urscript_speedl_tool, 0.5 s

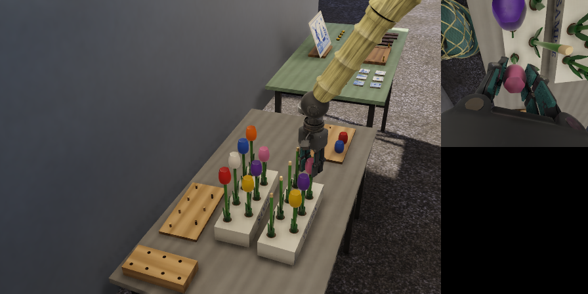R 257 853 1215, 0 100 0, -70 1 71, 36. Base. Camera 1043, -3 53 85, 100 5 0

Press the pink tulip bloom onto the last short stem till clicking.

speedl(in_tool([0.001, 0.000, 0.028, 0.00, 0.00, 0.00]), a=5)
rq_move(196)
set_base([0.000, 0.000, 0.000])
